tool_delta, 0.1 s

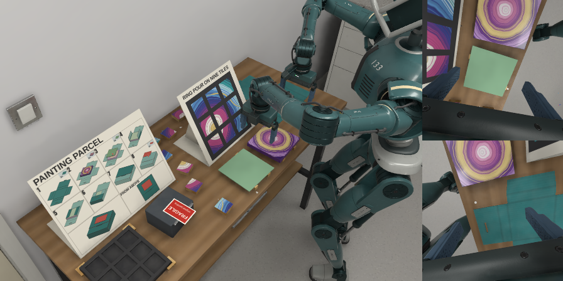R 330 959 1191, -1 100 -3, -79 1 62, 110. L 164 956 984, 1 100 5, 79 2 -62, 110. Base. Camera 1129, 0 71 70, 100 0 0

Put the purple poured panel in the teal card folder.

R522500535500506499500 L516506536500506499500 B500500500
